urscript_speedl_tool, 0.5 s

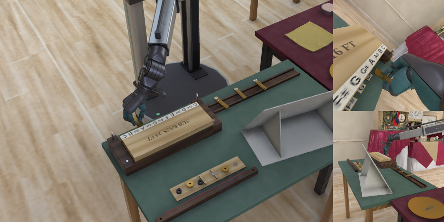R -208 1262 1204, 0 100 1, -87 0 -49, 13, tips 15 33 122, 24 61 123, 6 62 123, -8 29 64, -17 31 57. Base. Camera 1334, -5 71 70, 100 7 0

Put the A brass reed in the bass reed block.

speedl(in_tool([0.012, 0.004, -0.005, -0.01, -0.02, -0.01]), a=5)
rq_move(254)
set_thumb([0.000, 0.000, 0.000])
set_index([0.000, 0.000, 0.000])
set_middle([0.000, 0.000, 0.000])
set_ring([0.000, 0.000, 0.000])
set_little([0.000, 0.000, 0.000])
set_base([0.000, 0.000, 0.000])
